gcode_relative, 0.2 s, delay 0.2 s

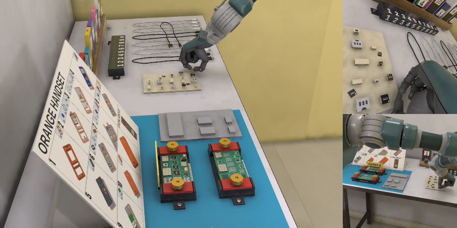R 462 -449 15, 1 0 -100, 75 -66 1, 2, tips 18 34 106, 18 59 107, 6 43 67, -9 41 60, -21 40 55. Base. Camera 631 740 616, -7 -84 -54, -100 9 -2

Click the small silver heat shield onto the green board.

G91 G1 X0.0 Y-0.2 Z12.2 A0.0 B0.0 C0.0 S0.0
